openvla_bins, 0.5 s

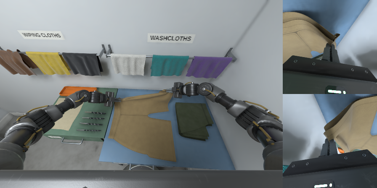R 215 -26 820, -51 0 86, -13 99 -8, 4. L -181 51 841, 64 13 76, 10 -99 8, 4. Base. Head 0 50. Camera 1588, 0 -64 -77

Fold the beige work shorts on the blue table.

128 128 128 128 128 128 0 128 127 128 128 128 128 9 128 128 128 128 128
